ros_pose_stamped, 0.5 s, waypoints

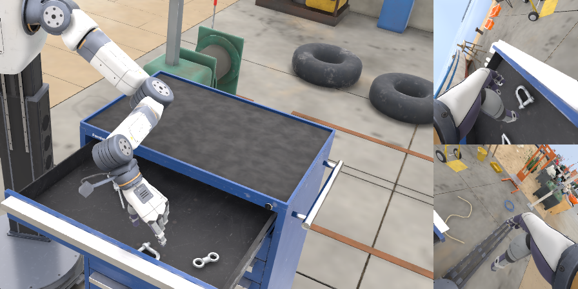R 450 38 1198, 0 0 -100, 100 0 0, 96, tips 15 -12 123, 21 106 124, 4 106 125, -13 107 122, -28 104 102. L 504 584 933, -18 12 -98, -56 -83 0, 55, tips 15 1 124, 16 -95 125, 6 -43 74, -10 -40 66, -22 -39 60. Base. Camera 1444 744 1835, -84 -2 -55, -10 99 12
right_pose: {position: {x: 0.4500, y: 0.0379, z: 1.1978}, orientation: {x: 0.707, y: 0.707, z: 0.000, w: 0.000}}
right_gripper: {position: 0.0960}
right_thumb: {thumb_x: 0.0149, thumb_y: -0.0120, thumb_z: 0.1231}
right_index: {index_x: 0.0211, index_y: 0.1056, index_z: 0.1242}
right_middle: {middle_x: 0.0039, middle_y: 0.1063, middle_z: 0.1253}
right_ring: {ring_x: -0.0126, ring_y: 0.1067, ring_z: 0.1216}
right_little: {little_x: -0.0282, little_y: 0.1043, little_z: 0.1022}
left_pose: {position: {x: 0.5037, y: 0.5843, z: 0.9332}, orientation: {x: -0.950, y: 0.294, z: 0.105, w: 0.030}}
left_gripper: {position: 0.0550}
left_thumb: {thumb_x: 0.0152, thumb_y: 0.0010, thumb_z: 0.1243}
left_index: {index_x: 0.0155, index_y: -0.0946, index_z: 0.1250}
left_middle: {middle_x: 0.0059, middle_y: -0.0434, middle_z: 0.0740}
left_ring: {ring_x: -0.0102, ring_y: -0.0405, ring_z: 0.0658}
left_little: {little_x: -0.0216, little_y: -0.0391, little_z: 0.0599}
base: {forward: 0.0000, left: 0.0000, turn_left: 0.000}

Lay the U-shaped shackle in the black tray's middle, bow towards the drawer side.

right_pose: {position: {x: 0.4494, y: 0.0375, z: 1.1980}, orientation: {x: 0.707, y: 0.707, z: 0.000, w: 0.000}}
left_pose: {position: {x: 0.5094, y: 0.5876, z: 0.8779}, orientation: {x: -0.965, y: 0.262, z: -0.001, w: 0.001}}
left_gripper: {position: 0.0553}
left_middle: {middle_x: 0.0059, middle_y: -0.0434, middle_z: 0.0739}
left_ring: {ring_x: -0.0103, ring_y: -0.0405, ring_z: 0.0658}
left_little: {little_x: -0.0213, little_y: -0.0392, little_z: 0.0598}
base: {forward: 0.0001, left: -0.0001, turn_left: 0.000}
